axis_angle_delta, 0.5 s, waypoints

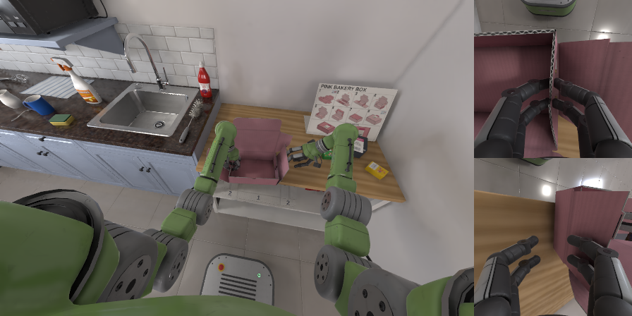R 615 -180 895, 3 56 -83, -15 82 55, 45, tips 19 -30 147, 18 31 147, -18 32 147, -18 -30 147. L 565 121 843, 1 -7 -100, -6 100 -7, 0, tips 18 6 145, 18 -8 142, -18 -9 144, -18 5 142. Base. Camera 106 11 1537, 60 11 -80, 17 -99 0

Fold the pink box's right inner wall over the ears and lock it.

right position: -0.4 3.8 -0.7; rotation: -0.98 -0.18 -0.08 0.4; gripper: 4.4; thumb: 0.0 0.0 0.0; index: 0.0 0.0 0.0; middle: 0.0 0.0 0.0; ring: 0.0 0.0 0.0
left position: 0.0 0.1 -0.4; rotation: -0.20 0.98 0.05 0.2; thumb: 0.0 -1.6 -0.9; index: 0.0 1.3 -0.5; middle: 0.0 1.5 -0.7; ring: 0.0 -1.6 -0.9
base: 0.0 0.0 0.0
